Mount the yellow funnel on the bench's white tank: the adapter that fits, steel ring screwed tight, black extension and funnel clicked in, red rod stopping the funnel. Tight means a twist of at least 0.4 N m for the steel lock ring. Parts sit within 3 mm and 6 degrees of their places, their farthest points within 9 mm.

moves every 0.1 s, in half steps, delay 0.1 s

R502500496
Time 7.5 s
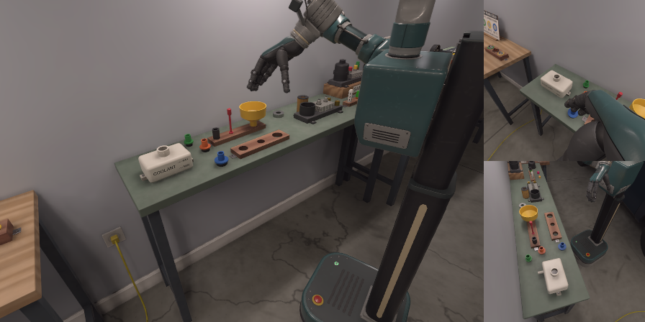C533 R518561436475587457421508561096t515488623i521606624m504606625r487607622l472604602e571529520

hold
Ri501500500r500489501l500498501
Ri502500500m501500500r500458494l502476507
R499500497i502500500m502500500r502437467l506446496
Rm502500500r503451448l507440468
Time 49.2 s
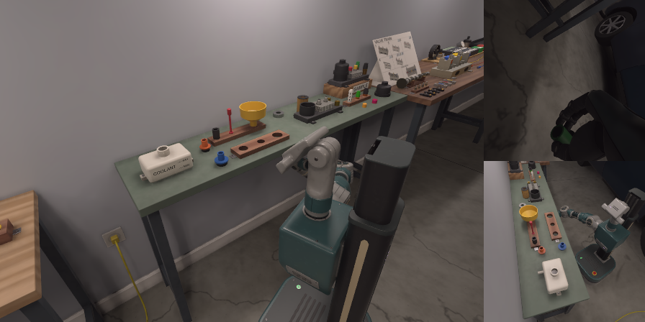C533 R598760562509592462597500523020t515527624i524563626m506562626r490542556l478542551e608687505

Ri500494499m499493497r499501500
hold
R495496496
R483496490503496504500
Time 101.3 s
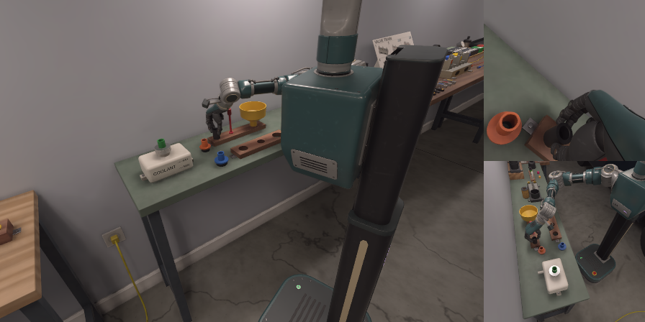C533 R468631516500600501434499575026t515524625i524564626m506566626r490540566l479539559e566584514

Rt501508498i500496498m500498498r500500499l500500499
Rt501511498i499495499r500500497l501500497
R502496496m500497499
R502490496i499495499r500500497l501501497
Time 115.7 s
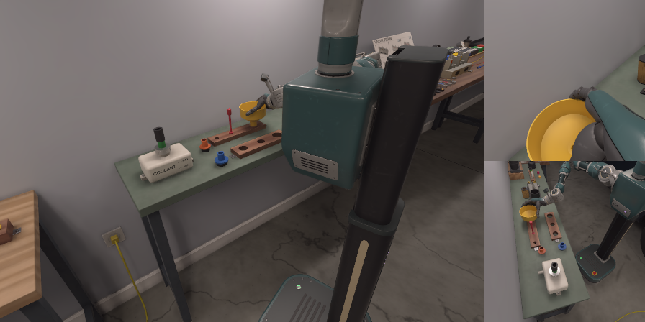C533 R509619543424559529535499594096t515470612i521620615m504621616r488621612l471619591e615570506

Rt500503502i500501499m500495503r500494504l500496504
Rt500503502m500495503r500494504l500496504
Rt500503502m500495504r500494503l500495504
Rt500504503i500501500m500495503r500494503l500495504
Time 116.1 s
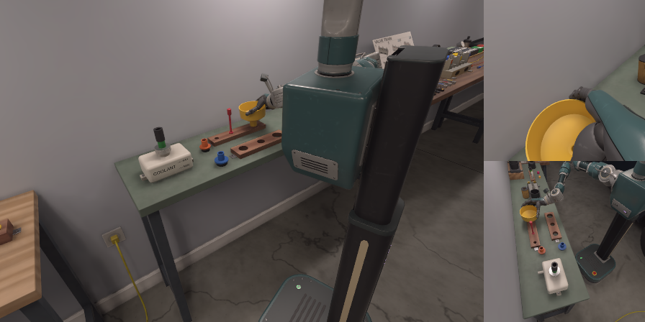C533 R508619543425559529535499594096t515474615i521620615m504616620r488614618l472613596e614570506

Rt500504503m500495503r500495503l500496503
Rt500505503m500499500r500501500l500496503
Rt500504501i500497501m500498500r500499500l500499500
Rt500509503i500494503m500495501r500499500
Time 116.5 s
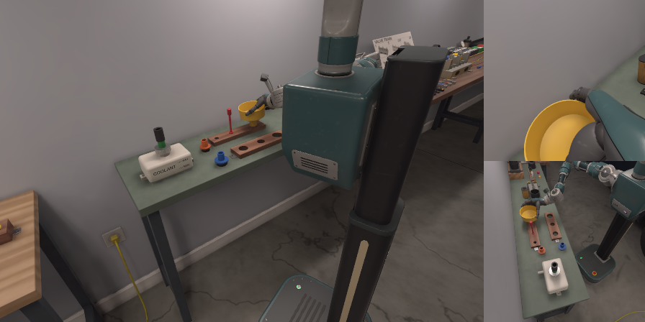C533 R509619543425559529535499594096t515478618i521621615m504614622r488612619l472608600e614570506

Rt500513504i499492504m500492502r500496501
Rt500511504
Rt500512504i500494503m500490503r500496501l500501499
Rm500489503
Rt499512503l499501499
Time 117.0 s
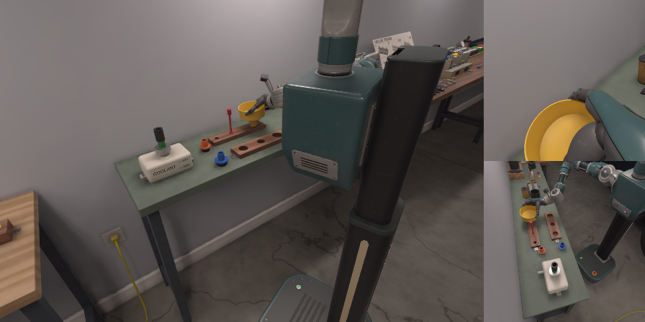C533 R508619543424559529535499594096t516482619i521616618m504613623r487611619l473604602e614570506

Rt498511503
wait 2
R501496498
R501492498t496509502i499493502m500488502r501495502
R499476497
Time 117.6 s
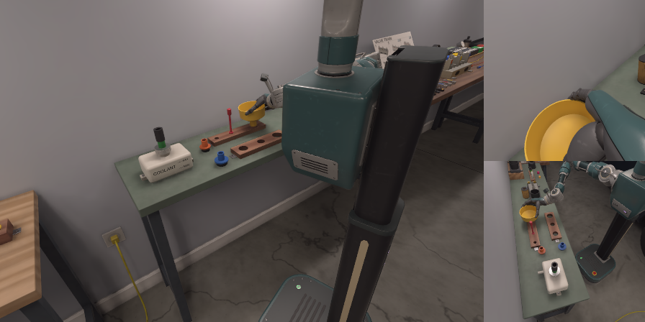C533 R509618543424559529535499594096t516483620i521616618m504614623r487612619l472603603e615570506

R500464496
R502462496i500494503m501488502r501494502
R501466498
R501478498
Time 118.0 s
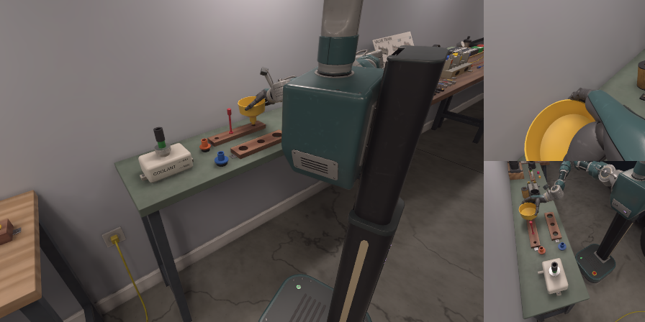C533 R509612543424559529535499594096t516483620i521616617m504614623r487612619l472603603e616568506

hold
Rt496508502r501493502
hold
R499496497
R498482495500498500500
R494464489
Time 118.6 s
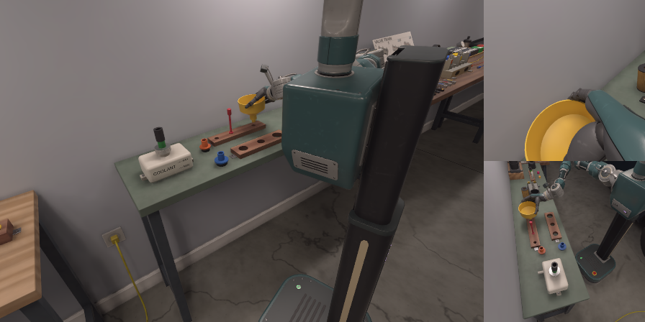C533 R509610543424559529535499594096t515482620i521615618m504613623r487611619l472603603e616567506

R479450464499494502500
R461446438499488502500
R449452421499484502500e469518514
R443462414500482500500e458528518
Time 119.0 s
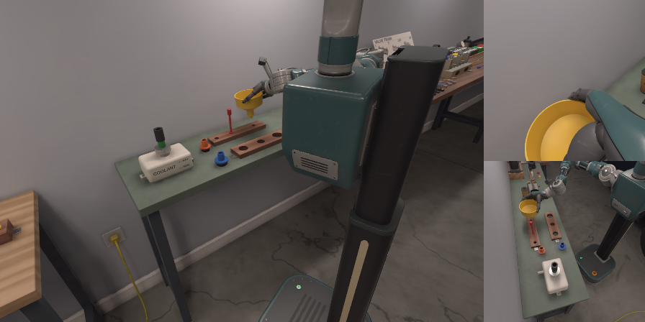C533 R504601537423558525531500595096t515482620i521615618m504613623r487611619l472603603e615568507

R440466410499482502500e444532520
R438468410499482502500
R438466411499480502500
R434466414499480502500
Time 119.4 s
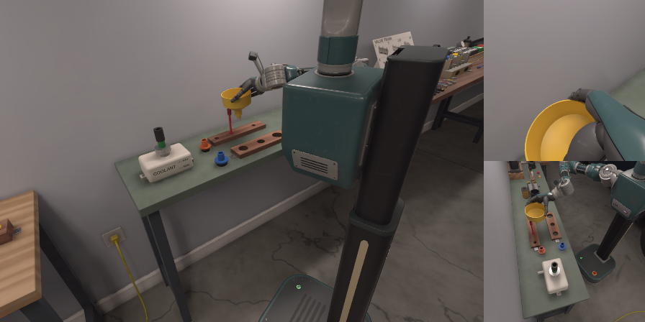C533 R491593518420558514518501598096t515482620i521615618m504613623r487611619l472604603e602575511

R430466419499482502500
R427466420497482501500t497508502i498494503m501487503r502492502e396526509
R423468424497482501500e396516505
R419468427499482502500e393514497
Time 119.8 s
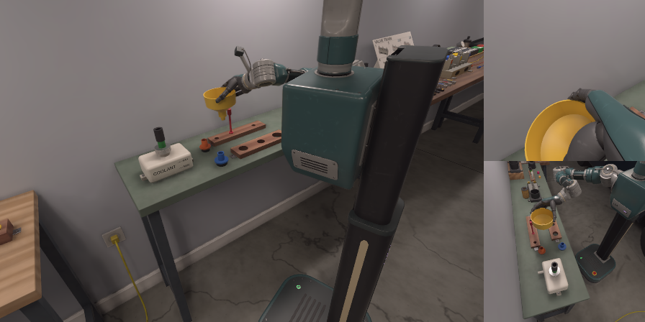C533 R476586500418557502504502600096t515482620i521615618m504613623r487611619l472604603e581583514

R418468431499480502500e397508489
R414468433499480502500e402500487
R412468437498482504500e406494483
R412468439498482504500e408492475
